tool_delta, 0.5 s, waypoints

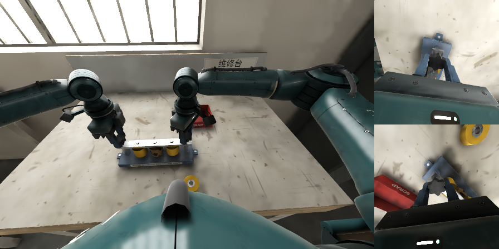R -3 355 295, -1 100 -1, -50 -1 -87, 37. L -241 352 280, 0 100 1, -6 -1 100, 37. Base. Head -3 45. Camera 463, 0 70 71, 100 0 0

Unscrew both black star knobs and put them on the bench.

R502499500500499367490 L500500500501501367463 B500500500
